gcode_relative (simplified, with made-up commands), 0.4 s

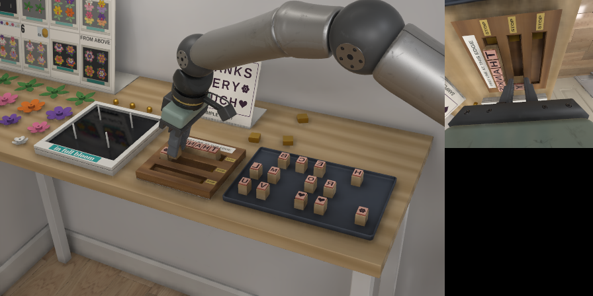R 772 -129 51, 29 0 -96, 1 100 0, 21. Base. Camera 205 720 705, 40 -74 -55, -89 -45 -4

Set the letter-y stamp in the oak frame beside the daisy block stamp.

G91 G1 X0.6 Y0.1 Z-2.8 A0.0 B0.0 C0.0 S0.0
